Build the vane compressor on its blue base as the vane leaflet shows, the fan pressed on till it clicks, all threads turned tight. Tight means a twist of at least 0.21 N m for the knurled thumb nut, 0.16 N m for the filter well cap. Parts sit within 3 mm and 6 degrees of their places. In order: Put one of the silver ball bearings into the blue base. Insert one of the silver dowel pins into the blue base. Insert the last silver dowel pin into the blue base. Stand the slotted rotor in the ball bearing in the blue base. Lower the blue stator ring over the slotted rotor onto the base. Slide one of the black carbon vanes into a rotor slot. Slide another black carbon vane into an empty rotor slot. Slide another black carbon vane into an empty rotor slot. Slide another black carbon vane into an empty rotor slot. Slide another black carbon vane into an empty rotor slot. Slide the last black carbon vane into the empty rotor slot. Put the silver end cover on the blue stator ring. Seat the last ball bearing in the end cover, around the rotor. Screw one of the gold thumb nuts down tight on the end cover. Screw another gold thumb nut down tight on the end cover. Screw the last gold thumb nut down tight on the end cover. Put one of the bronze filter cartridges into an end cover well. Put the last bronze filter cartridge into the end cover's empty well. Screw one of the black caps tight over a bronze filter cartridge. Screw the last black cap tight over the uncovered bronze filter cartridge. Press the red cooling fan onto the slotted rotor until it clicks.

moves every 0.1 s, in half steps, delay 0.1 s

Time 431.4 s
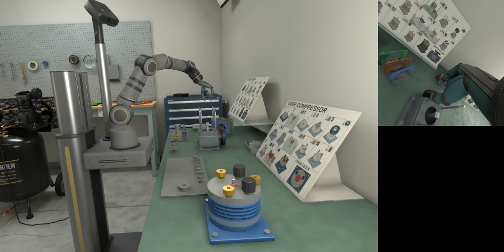C511 R528526582500600499599500486014t513520604i513557605m505537562e451478523

R496538632503432500500
R497554625501436499500t500498500
R497568616501442499500
R498580600503450500500
R501586583503458500500
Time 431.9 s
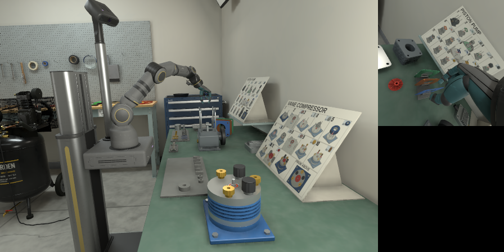C511 R527534609500600499594500534018t513518605i513561605m505537562e460488532

R500592566503466500500
R500596552501472499500e530554526
R500602541500478500500
R499606533500482500500
R499610524501486501500
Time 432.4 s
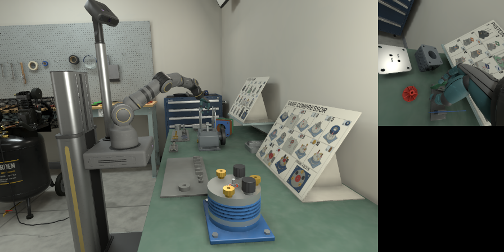C511 R526551623500600499584500555019t513518604i513561605m505537562e467500539

R500608514
R500598508503494500500
R500582503
R500554500
hold
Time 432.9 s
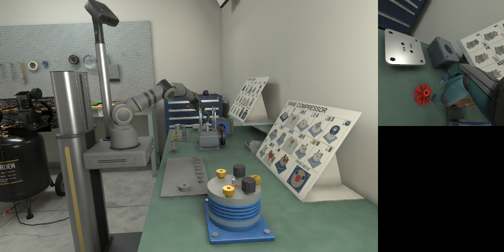C511 R526575628500600500578500562019t513518604i513561605m505537562e470509543

hold
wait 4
R500496497
hold
hold
hold
